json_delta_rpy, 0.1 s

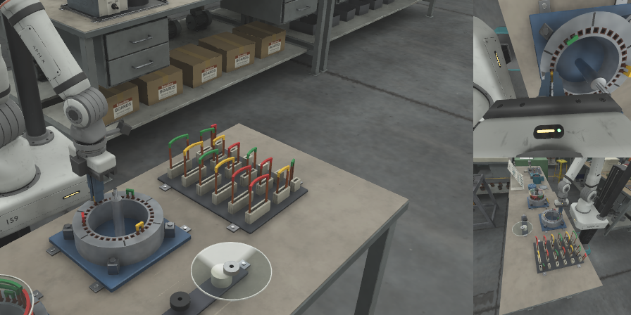R 330 106 944, -1 0 -100, 100 10 -1, 4. Camera 1246 -345 1675, -60 59 -54, 68 73 3

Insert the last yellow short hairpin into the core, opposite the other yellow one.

{"arm": {"position": {"x": 0.0, "y": 0.4, "z": -0.1}, "grip": 0.17}}
